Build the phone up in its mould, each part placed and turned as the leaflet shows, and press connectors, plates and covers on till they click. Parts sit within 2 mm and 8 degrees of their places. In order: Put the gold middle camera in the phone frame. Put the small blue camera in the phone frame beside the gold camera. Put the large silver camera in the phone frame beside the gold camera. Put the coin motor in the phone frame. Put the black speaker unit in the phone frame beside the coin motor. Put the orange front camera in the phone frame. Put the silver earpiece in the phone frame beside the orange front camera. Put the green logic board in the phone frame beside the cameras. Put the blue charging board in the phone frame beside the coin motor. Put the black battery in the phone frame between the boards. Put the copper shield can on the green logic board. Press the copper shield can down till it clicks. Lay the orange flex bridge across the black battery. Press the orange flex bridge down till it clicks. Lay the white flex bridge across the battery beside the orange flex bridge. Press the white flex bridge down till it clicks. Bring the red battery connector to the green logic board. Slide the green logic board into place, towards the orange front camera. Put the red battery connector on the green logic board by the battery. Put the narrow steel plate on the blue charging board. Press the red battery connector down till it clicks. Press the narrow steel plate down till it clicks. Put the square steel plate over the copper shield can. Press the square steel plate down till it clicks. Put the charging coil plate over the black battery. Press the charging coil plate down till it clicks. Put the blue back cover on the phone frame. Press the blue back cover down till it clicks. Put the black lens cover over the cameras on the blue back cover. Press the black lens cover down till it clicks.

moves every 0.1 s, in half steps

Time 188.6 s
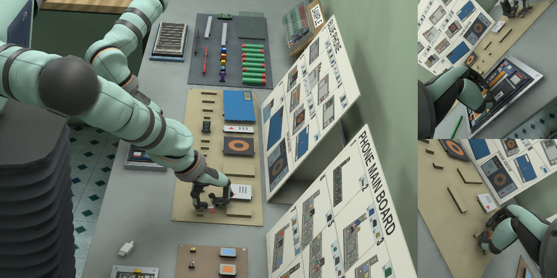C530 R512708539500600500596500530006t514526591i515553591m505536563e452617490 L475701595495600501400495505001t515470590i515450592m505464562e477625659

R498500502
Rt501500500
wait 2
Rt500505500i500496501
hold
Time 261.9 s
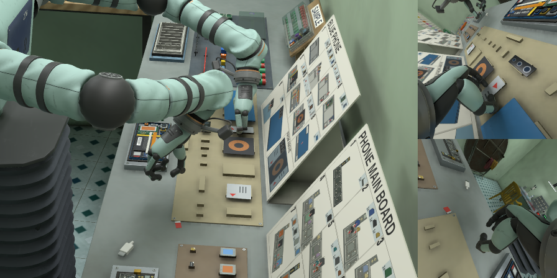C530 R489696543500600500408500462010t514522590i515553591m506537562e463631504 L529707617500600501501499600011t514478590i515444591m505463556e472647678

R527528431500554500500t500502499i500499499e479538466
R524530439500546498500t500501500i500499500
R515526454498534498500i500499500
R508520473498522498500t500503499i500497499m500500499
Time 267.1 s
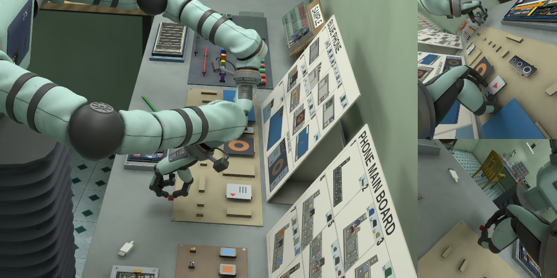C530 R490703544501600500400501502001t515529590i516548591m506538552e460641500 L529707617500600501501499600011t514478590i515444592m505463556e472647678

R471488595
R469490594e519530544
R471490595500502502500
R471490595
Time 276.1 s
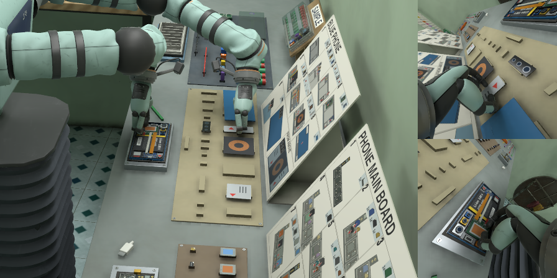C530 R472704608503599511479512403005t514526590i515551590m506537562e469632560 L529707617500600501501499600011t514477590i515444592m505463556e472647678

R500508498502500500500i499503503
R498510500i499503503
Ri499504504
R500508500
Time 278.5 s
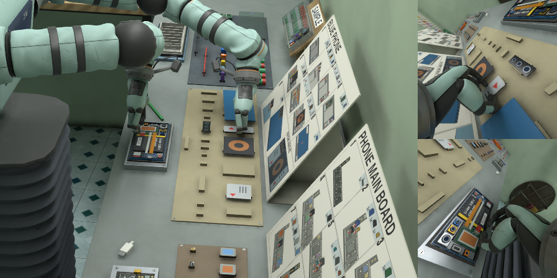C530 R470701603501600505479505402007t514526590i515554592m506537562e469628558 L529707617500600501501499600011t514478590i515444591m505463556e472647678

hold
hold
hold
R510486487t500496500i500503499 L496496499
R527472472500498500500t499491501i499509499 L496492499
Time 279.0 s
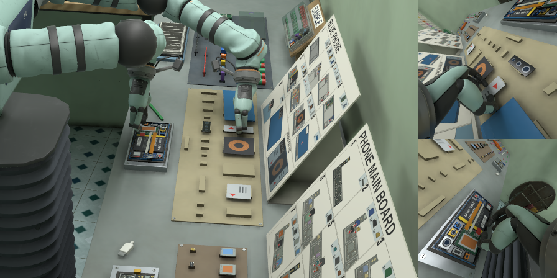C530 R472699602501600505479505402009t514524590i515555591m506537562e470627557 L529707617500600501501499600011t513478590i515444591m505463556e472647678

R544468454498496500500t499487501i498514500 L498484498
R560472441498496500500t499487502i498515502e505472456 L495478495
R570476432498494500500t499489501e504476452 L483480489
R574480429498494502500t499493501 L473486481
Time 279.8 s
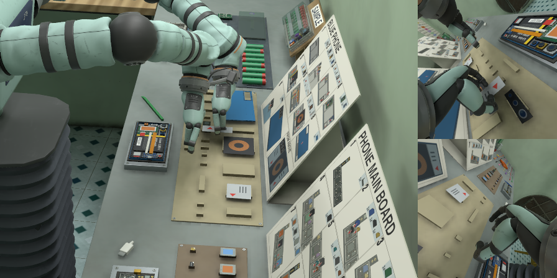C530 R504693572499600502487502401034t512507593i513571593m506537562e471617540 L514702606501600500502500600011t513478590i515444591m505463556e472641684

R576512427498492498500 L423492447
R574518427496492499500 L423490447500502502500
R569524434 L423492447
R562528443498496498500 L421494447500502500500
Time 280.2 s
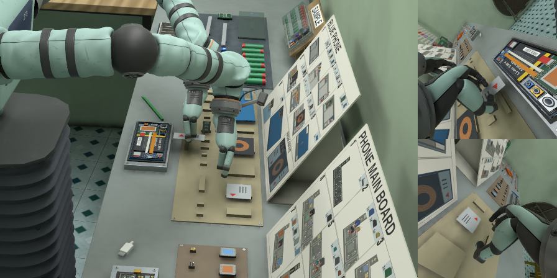C530 R521698557499600501491501400034t512507593i513571593m506537562e471622537 L497701595500600500503500600011t513478590i515444591m505463556e472636682

R543528456498494498500 L421494447e511478469
R524524474 L423494447500502502500e512478463
R510514487 L429496452e510484463
L438498460498502500500
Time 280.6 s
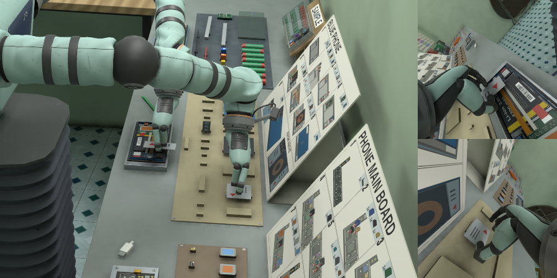C530 R526702552499600500493500400034t512507593i513571593m506537562e472627537 L483701585500600501503499600011t513478590i515444591m505463556e475631675

L452498470t501498499
L469500481
R498498502 L485498492
hold
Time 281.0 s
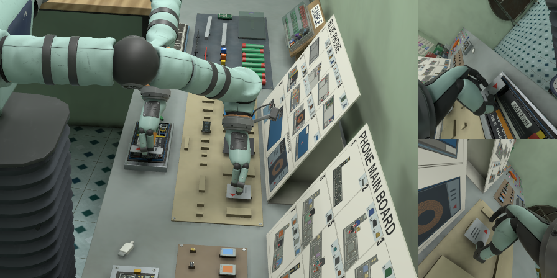C530 R526703552499600500494500400034t512507593i513571593m506537562e472627537 L476701580500600500504500600011t514478591i515445591m505463556e476630671

hold
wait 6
R496496501 L496498499
hold
hold
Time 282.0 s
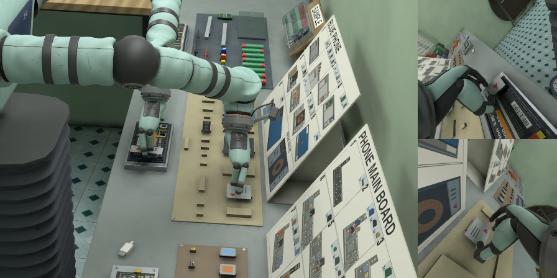C530 R526703553499600500494500400034t512507593i513571593m506537562e472627537 L476701580500600500504500600011t514478591i515445591m505463556e476630671

hold
R498508500 L498504500500498500500
R498518498500500498500 L498508502500496498500
R498518498 L498508502
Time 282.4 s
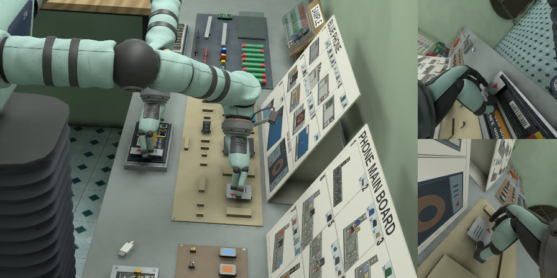C530 R526705552500600500494500400034t512507593i513571593m506537562e472629538 L476703580501600500503500600011t514478591i515445591m505463556e476631671

R498514500 L498506500
R496508499 L498504500
R496502499
hold
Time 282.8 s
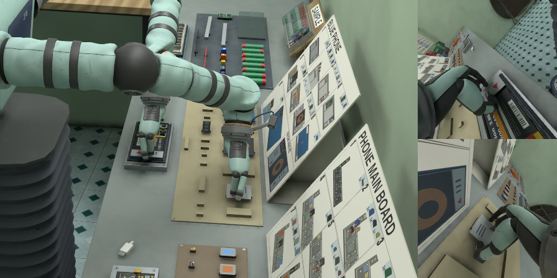C530 R526708552500600500494500400034t512507593i513571593m506537562e472631538 L477704580501600500502500600011t514478591i515445591m505463556e476632671

L496498499
hold
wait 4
L498500502
hold
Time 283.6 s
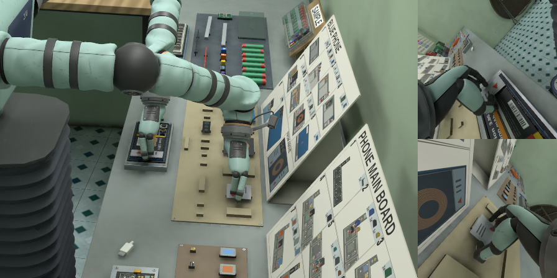C530 R526708552500600500494500400034t512507593i513571593m506537562e472631538 L476704580501600500502500600011t514478591i515445591m505463556e476632671

hold
Rt500502498i500497498 Lt501498499i500503500
Rt501506498i501495498 Lt500499500i500501500
Ri501495499 Lt500501500i500499500
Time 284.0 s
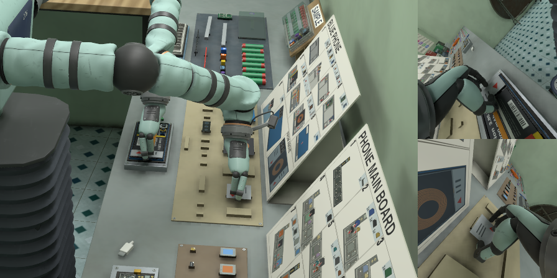C530 R526708552500600500494500400031t513509591i513569592m506537562e472631538 L476704580501600500502500600011t514478591i515445591m505463556e476632671

Rt500502500i500499500 Lt500502500
Ri500498499 Lt500503500i500497500
Rt500502500i500496499m500500498 Lt500504500
Rm500500497 Li500496500
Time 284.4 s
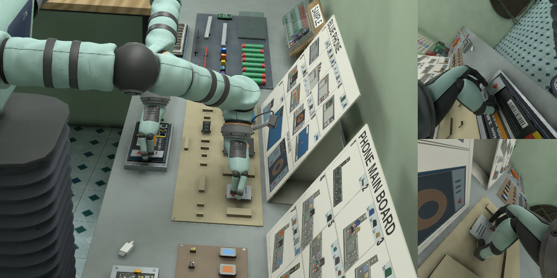C530 R526707552500600500494500400029t513511591i513568591m506537561e472631538 L477704580501600500502500600015t514480591i515443591m505463556e476632671

Rt500504499i500495499 Lt500501500
Ri501495499m500500497 Li499497501
Li499499501m500500503
Rm500500497
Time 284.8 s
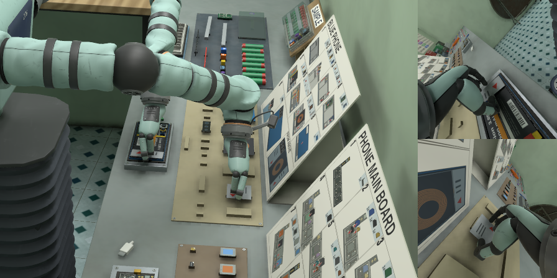C530 R526707552500600500494500400028t513512591i513568591m506537558e472631538 L477704580501600500502500600017t514482591i514440591m505463556e476632671

hold
Li500501500
L496496499
L496492499
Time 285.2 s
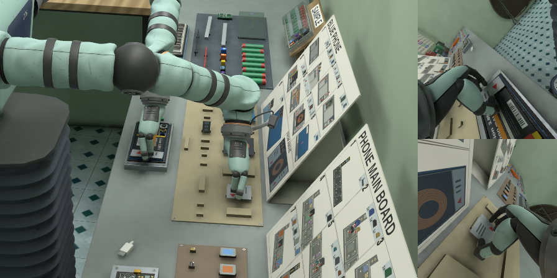C530 R526707552500600500494500400028t513512591i513568591m506537556e472631538 L476704580501600500502500600017t514481591i514441592m505463558e476632671

L498490500502500500500m500501501
L498488500508500501500m500501502
L496486499510500502500m500500503
L496490499508500501500i500499500
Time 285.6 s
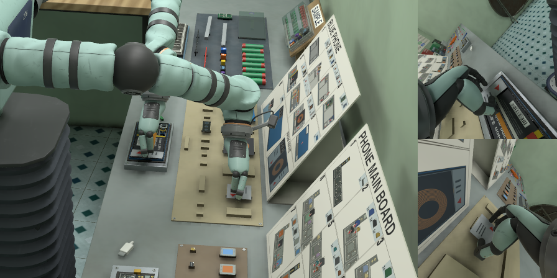C530 R526707552500600500494500400028t513512591i513568591m506537556e472631538 L476702580500600505503495600017t514481591i514441592m505463561e476629669

Lm500500502
hold
L498496500
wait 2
L498498498
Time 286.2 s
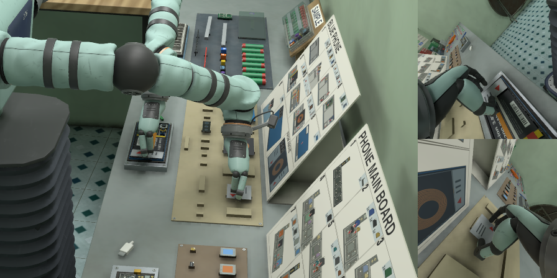C530 R526707552500600500494500400028t513512591i513568591m506537556e472631538 L476702580500600506503494600017t514481591i514440592m505464562e476628668

L500498498
hold
hold
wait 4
L509498509504500499500
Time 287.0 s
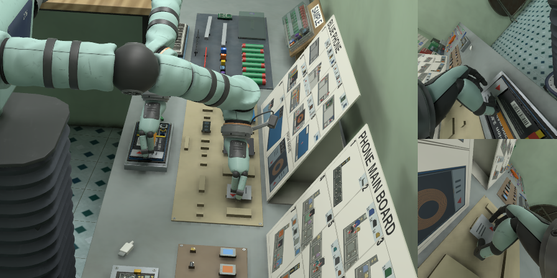C530 R526707552500600500494500400028t513512591i513568591m506537556e472631538 L476702580500600506503494600017t514481591i514440592m505464562e476628668

L521500520508500499500
L525500522510500500500
L523500520510498500500
L514502512506498499500
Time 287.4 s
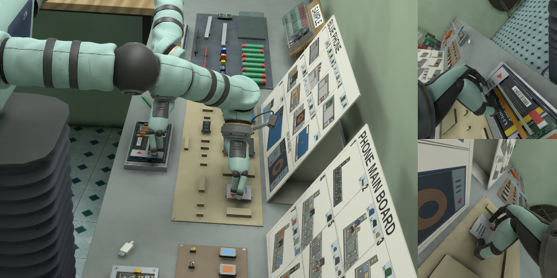C530 R526707552500600500494500400028t513512591i513568591m506537556e472631538 L482702585500599513502487599017t514481591i514440592m505464562e476627669

L503504505
hold
L496500499
L496500499500498500500
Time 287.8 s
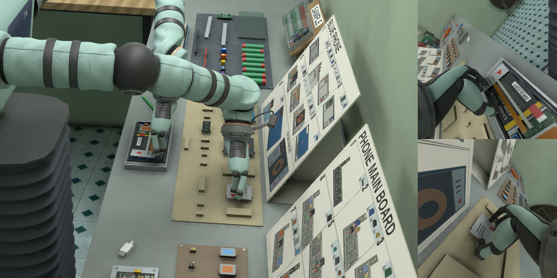C530 R526707552500600500494500400028t513512591i513568591m506537556e472631538 L483703586500599513502487599017t514481591i514440591m505464562e476628669

L498500502500496500500
L498500502500494500500
L498500502502494500500
L500500502502496498500
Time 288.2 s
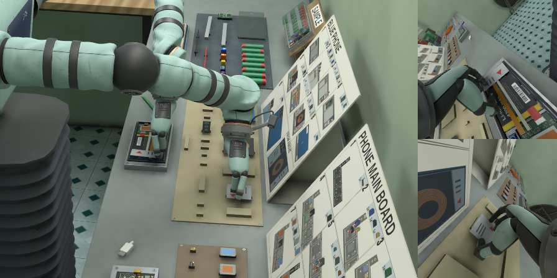C530 R526707552500600500494500400028t513512591i513568591m506537556e472631538 L482703586499599514498486599017t514481591i514440591m505464562e476627669

Li499501501
L498496502
L498494502
L498492500
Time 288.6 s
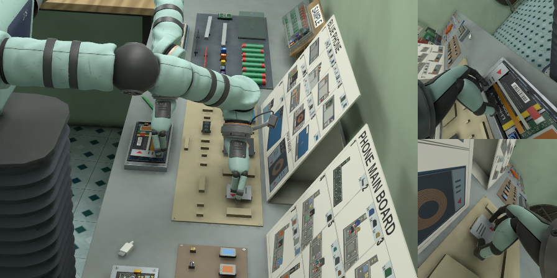C530 R526707552500600500494500400028t513512591i513568591m506537556e472631538 L483703586500599514497486599017t514481591i514440592m505464562e476626669

L498490500
Li500500499
hold
hold
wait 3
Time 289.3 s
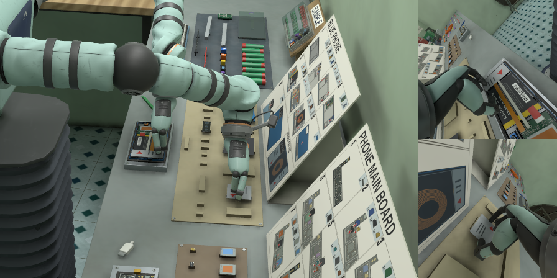C530 R526707552500600500494500400028t513512591i513568591m506537556e472631538 L483702586500599514497486599017t514481591i514441591m505464562e476626669

L478498498500506502500
L462500500500510502500e500498498
L471502502
L488502500500502500500
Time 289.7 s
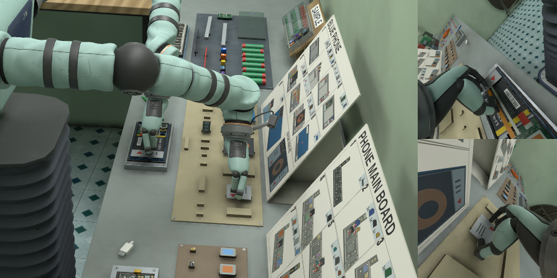C530 R526707552500600500494500400028t513512591i513568591m506537556e472631538 L477703586500599514502486599017t514481591i514441591m505464562e476625669

L496502499
L498502500
Rt500504499i500494499m500500498
L498500500
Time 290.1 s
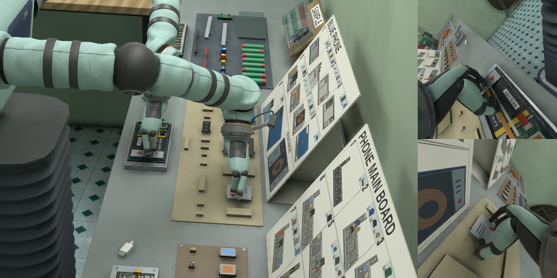C530 R526707552500600500494500400028t513512591i513568591m506537555e472631538 L477703586500599514502486599017t514481591i514441591m505464562e476626669

L498504500i500499501
L498508500
L498512502
L498514502
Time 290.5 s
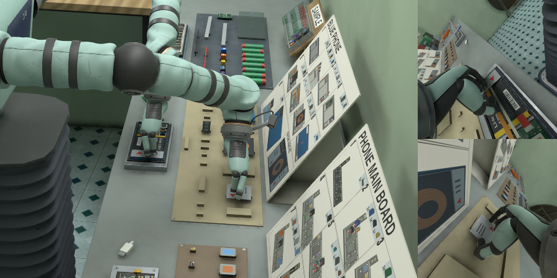C530 R526707552500600500494500400028t513512591i513568591m506537554e472631538 L477704586500599513502487599016t514481591i514442589m505464562e476627669

L498516502i499497503
L497518504i499496504
Li499495505
Li498494506
Li498493506
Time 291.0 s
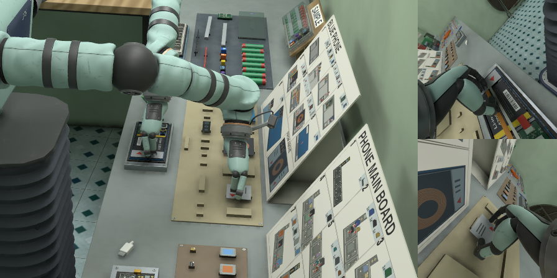C530 R526707552500600500494500400028t514512591i513568591m506537554e472631538 L477704585500599512502488599015t514481591i515443589m505464562e476627669

Ri501493499m500501499 Li498492506
hold
L497512504i498491507
L497506504i498490507
L497502504
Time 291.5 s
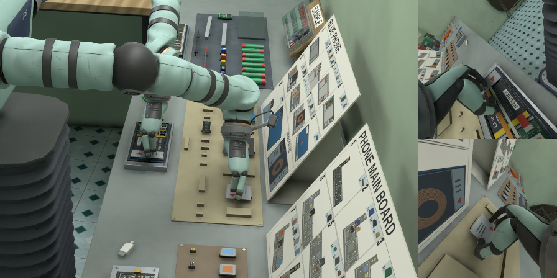C530 R526707552500600500494500400028t514512591i513568591m506538553e472631538 L477704586500599512502488599016t514481591i514442591m505464562e476627670

L498500502i498490505
L498500500
L498500498
L499500496
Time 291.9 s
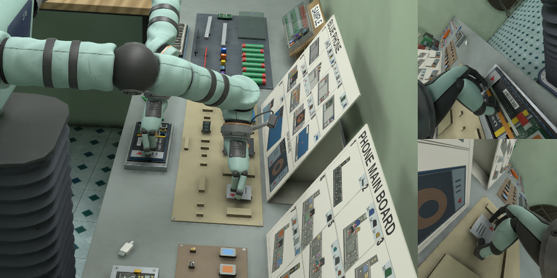C530 R526707553500600500494500400028t514512591i513568591m506538553e472631538 L477703586500599513502487599017t514481591i514440593m505464562e476626669

hold
L499498496i499492502
L498494498i499493501
L498490498
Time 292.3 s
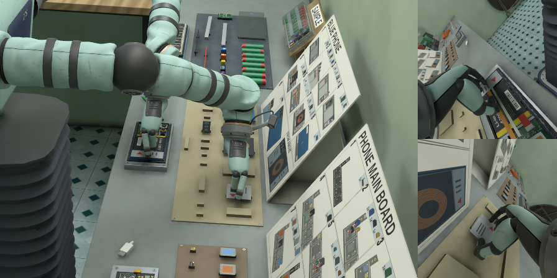C530 R526707552500600500494500400028t514512591i513568591m506538553e472631538 L477702585500599514502486599020t514482591i513434595m505464562e476625669

L498486500i500498499
Li501505498
L496494499i501507497
hold
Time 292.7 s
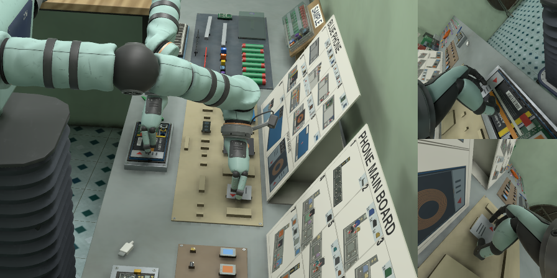C530 R526707552500600500494500400028t514512591i513568591m506538553e472631538 L477700585500599514502486599018t514482591i514438592m505464562e476624669

L498498500
hold
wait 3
L507490507t499507500i499493500
L520480515498500500500t499512503i499488504
